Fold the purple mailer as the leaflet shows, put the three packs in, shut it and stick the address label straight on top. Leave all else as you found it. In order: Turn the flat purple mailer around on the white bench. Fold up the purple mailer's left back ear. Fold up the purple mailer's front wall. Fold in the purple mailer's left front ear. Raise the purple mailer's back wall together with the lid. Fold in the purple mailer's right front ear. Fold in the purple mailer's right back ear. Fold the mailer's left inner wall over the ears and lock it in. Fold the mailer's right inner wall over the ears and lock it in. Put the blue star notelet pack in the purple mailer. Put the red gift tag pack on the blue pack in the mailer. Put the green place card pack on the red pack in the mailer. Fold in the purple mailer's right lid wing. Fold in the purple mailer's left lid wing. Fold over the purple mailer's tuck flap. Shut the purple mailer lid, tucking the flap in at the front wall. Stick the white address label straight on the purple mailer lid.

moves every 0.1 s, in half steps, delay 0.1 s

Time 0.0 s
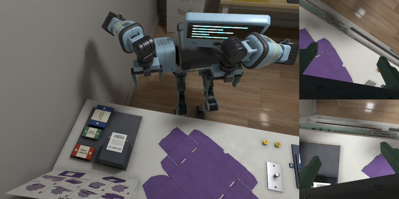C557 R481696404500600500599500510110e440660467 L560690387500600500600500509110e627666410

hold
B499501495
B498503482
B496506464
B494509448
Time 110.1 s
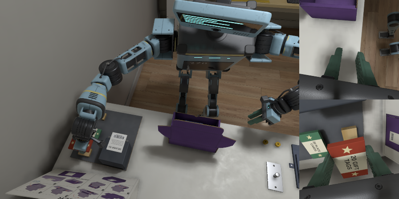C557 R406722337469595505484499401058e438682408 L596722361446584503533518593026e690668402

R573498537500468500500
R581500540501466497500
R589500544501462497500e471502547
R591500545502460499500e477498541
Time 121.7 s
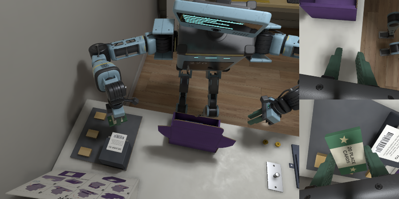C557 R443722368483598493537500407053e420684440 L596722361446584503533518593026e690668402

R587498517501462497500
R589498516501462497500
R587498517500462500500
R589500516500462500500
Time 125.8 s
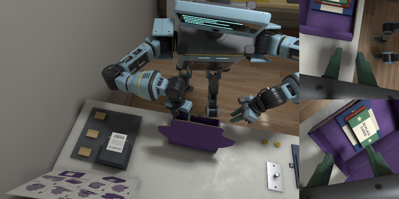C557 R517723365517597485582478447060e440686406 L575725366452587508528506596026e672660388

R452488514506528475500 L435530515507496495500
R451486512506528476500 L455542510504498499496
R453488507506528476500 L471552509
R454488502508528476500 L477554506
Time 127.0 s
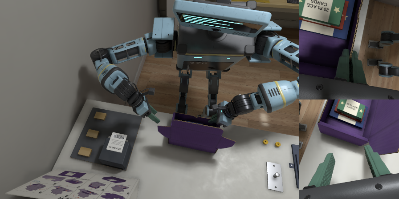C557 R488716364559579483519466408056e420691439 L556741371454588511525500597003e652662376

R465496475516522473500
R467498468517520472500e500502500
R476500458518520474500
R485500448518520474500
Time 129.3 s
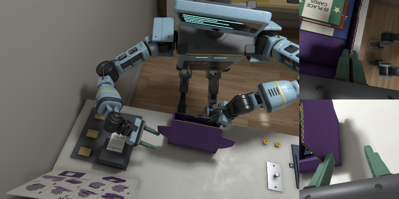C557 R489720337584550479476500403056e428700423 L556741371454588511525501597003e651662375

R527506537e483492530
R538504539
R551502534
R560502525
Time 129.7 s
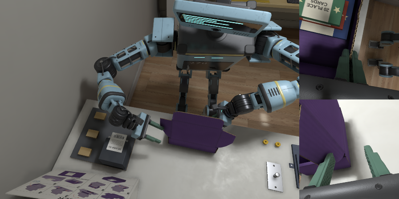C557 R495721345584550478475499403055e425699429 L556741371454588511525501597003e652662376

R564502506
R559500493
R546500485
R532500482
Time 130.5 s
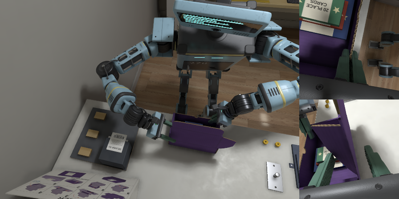C557 R511721344584550478475500403056e428700423 L556741371454588511524501597003e651662376

R499502498500500500460
R499502496500502500460
R499502496500502500460
R499502498500500500490
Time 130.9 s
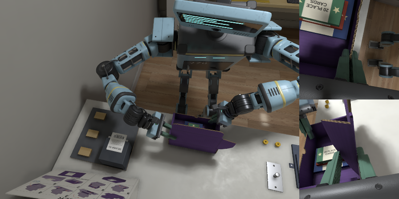C557 R511721344584550478475500403022e428700423 L556741371454588511524501597003e651662376

R499502498500500500492
hold
R499502498502500499489
hold
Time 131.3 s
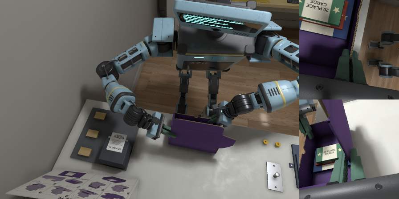C557 R511721344584550478475499403007e428700423 L556741371454588511524501597003e651662376

hold
hold
hold
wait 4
L496512501501500497519
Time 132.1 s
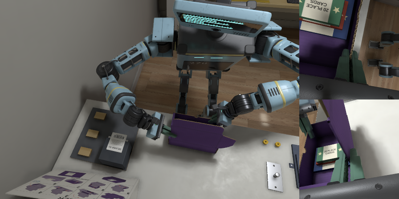C557 R511721344584550479476500403006e428700423 L556741371454588511524501597003e651662376

L498508501
L499494498
L509472495500502500500
L518450491e527482516
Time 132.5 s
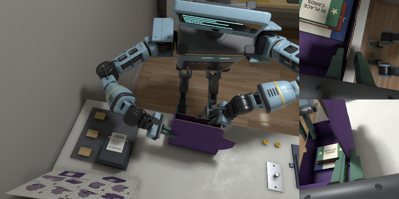C557 R511721344584550479475500403006e428700423 L555741371455588511524500597022e651662375

L527436486501500502506e538480522
L538432469502500510500e561500527
L551436447505500519510e576530527
L558448427507500525500e575548525
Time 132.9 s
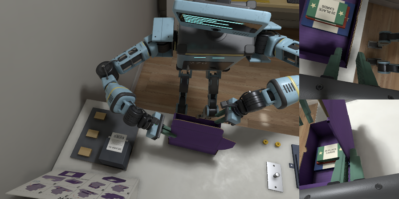C557 R510721344584550479475500403005e428700423 L562727366450586512525501597034e659660380

L559458418509500529510e561556520
L559462416509500531500e549554518
L556462415507500531508e529546509
L544462407507500530500
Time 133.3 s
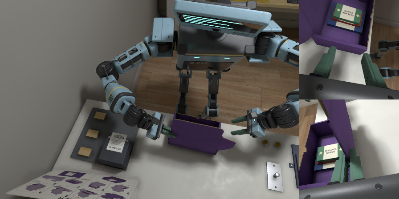C557 R510721344584550479475500403005e428700423 L575718348433573517525500597054e673671384

L529466400507500530500
L497476399507500525500
L470484400506500521500
L443490415504500516500
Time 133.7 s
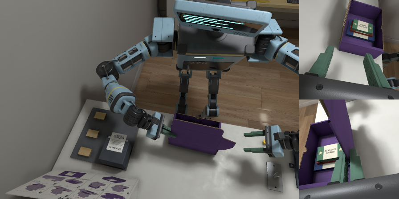C557 R511721344584550478475500403006e428700423 L578711327420557521525500597056e670679380

L432498438502500512500
L436502472
L454504502e475498490
L474502522498498501500e512494504
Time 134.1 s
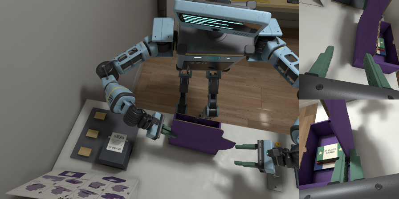C557 R511721344584550479475500403006e428700423 L566710317416550523526500597056e652684372

L487500535e529492510
L489500547
L483500557
L468502559
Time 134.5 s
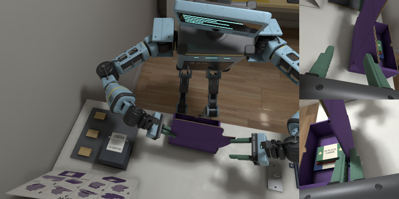C557 R511721344584550480477500403006e428700423 L563710325416550521525501597055e656682373

L455500553
L448500538
L445500525
L450502510
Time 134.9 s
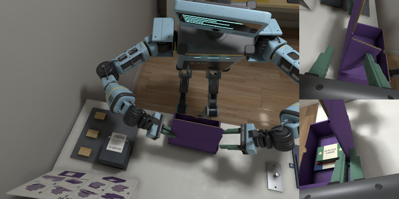C557 R510721344584550479475500403006e428700423 L554710334416550521525501597056e659681375

L462502501
L480502497
L493500498
hold
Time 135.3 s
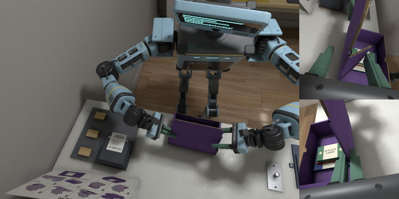C557 R510721344584550479475500403005e428700423 L548710335416550522525500597056e654681372

L500500500500500500460
L500500500500500500460
L499500498500500500460
L499500498500500500467
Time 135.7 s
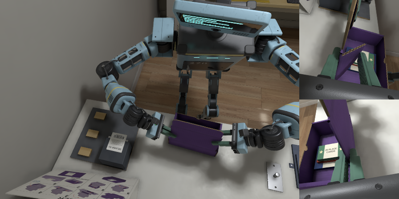C557 R510721344584550478475500403005e428700423 L548710335416550522525500597026e654681372

hold
hold
hold
hold
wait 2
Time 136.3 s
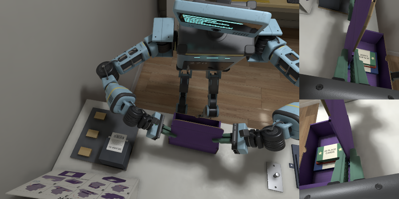C557 R511721344584550480476500403005e428700423 L548710335416550523526500596007e653681372

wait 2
R499502498500504500540
R499502498500504500540
R499500498498502501540
R502498499498500501540
R502498499500500500540
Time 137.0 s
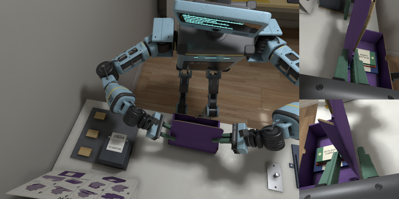C557 R510722344584550479475500403039e428700423 L548710335416550522526500597007e654681372

R500500500500500500540
R500500500500502500540
R500500500500502500527
hold
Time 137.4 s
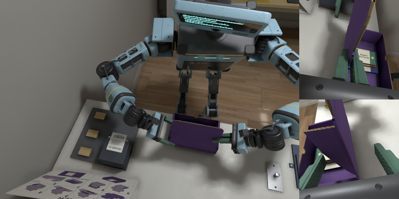C557 R510722344584550478475500403097e428700423 L548710335416550522526500597007e654681372

hold
R501500502
R503502508
R503502509
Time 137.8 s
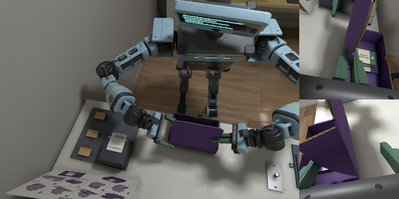C557 R511721344584550478475500403110e428700423 L548710335416550522526500597007e653681372

R503502509
R503502509500502500500
R504502511
R504502511
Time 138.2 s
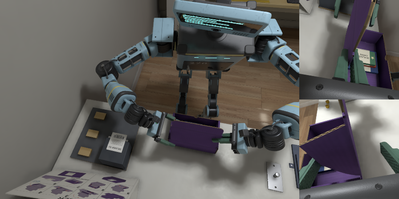C557 R511722346584550477474500403110e427700425 L548710335416550522526500597007e653681372

R504502511
R495498510
R482490509
R459478511
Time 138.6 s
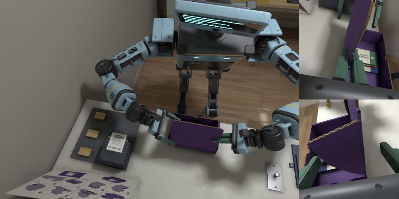C557 R512722348583550477474500404110e426700427 L548710335416550522526500597007e653681372

R433466516e479476540
R424454507502500506477 Le500494500
R427444482504500516500 L500500500500498500500
R440438458507500525460
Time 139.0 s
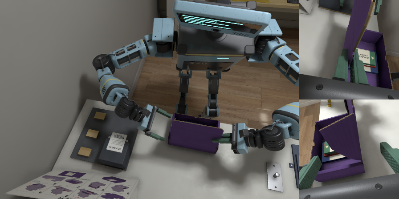C557 R499715350583551477473500404104e423696433 L548710335416550522526500597006e653681372

R447434443509500531468
R470436441510500533474
R505440445509500535500
R537442450509500535500
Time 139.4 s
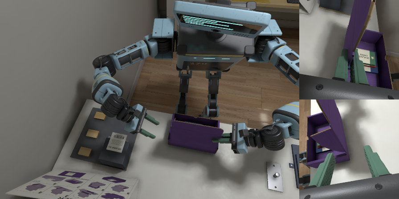C557 R488701340571568481474500404050e428688421 L548710335416550522525500597006e654680372

R563446457509502535500e573430422
R580458462507502531500e577434431
R591474469505500524500
R597490475505500519500
